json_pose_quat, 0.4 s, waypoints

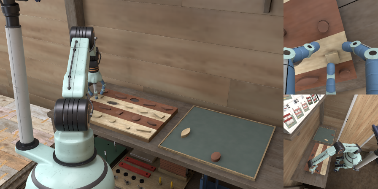R 503 342 59, 0 0 -100, 77 63 0, 49, tips 0 -33 147, 28 16 146, -29 17 147. Base. Camera -700 -723 904, 75 47 -48, 52 -86 -3
{"arm": {"position": [0.503, 0.342, 0.059], "rotation": [0.002, 0.427, 0.904, 0.000], "gripper": 0.049, "thumb": [0.000, -0.033, 0.147], "index": [0.028, 0.016, 0.146], "middle": [-0.029, 0.017, 0.147]}, "base": [0.000, 0.000, 0.000]}

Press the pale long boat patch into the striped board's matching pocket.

{"arm": {"position": [0.491, 0.193, 0.075], "rotation": [0.001, 0.460, 0.888, 0.001], "gripper": 0.052, "thumb": [0.000, -0.034, 0.147], "index": [0.029, 0.017, 0.146]}}
